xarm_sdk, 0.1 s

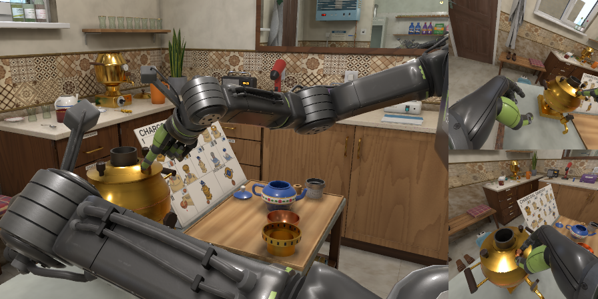R 636 15 1028, 59 13 -80, 23 -97 2, 5, tips 17 33 124, 15 62 125, 7 45 62, -10 43 56, -22 42 51. L 592 296 1034, 7 -81 -58, -100 -9 0, 24, tips 15 -20 124, 15 -74 125, 7 -44 74, -10 -40 66, -22 -39 59. Base. Camera 250 688 1279, 30 -91 -28, -95 -32 0
right.set_servo_cartesian([636.5, 14.6, 1027.8, 178.7, -37.0, 14.2])
right.set_gripper_position(48)
right.move_thumb(17.1, 33.0, 124.3)
right.move_index(15.3, 61.8, 125.4)
right.move_middle(6.7, 45.2, 62.3)
right.move_ring(-9.9, 43.1, 56.0)
right.move_little(-21.9, 42.2, 50.6)
left.set_servo_cartesian([592.3, 296.3, 1034.3, -179.9, -54.7, -84.9])
left.set_gripper_position(216)
left.move_thumb(15.0, -19.6, 124.1)
left.move_index(15.1, -74.3, 125.4)
left.move_middle(6.6, -43.7, 73.9)
left.move_ring(-9.7, -40.1, 66.1)
left.move_little(-21.7, -39.2, 59.3)
base.move(0.0, 0.0, 0.0)

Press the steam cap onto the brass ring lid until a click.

right.set_servo_cartesian([638.2, 13.9, 1024.4, 178.7, -37.0, 14.2])
right.set_gripper_position(0)
right.move_thumb(16.4, 53.1, 117.2)
right.move_index(19.3, 39.9, 116.5)
right.move_middle(6.7, 45.3, 62.4)
right.move_ring(-10.0, 43.3, 55.9)
right.move_little(-21.6, 42.2, 50.5)
left.set_servo_cartesian([592.4, 296.2, 1034.3, -179.9, -54.7, -84.9])
left.set_gripper_position(215)
left.move_thumb(15.1, -19.7, 124.1)
left.move_index(15.3, -74.2, 125.5)
left.move_middle(6.6, -43.7, 74.0)
left.move_ring(-9.7, -40.1, 65.9)
left.move_little(-21.5, -39.1, 59.3)
base.move(-0.1, 0.0, 0.0)
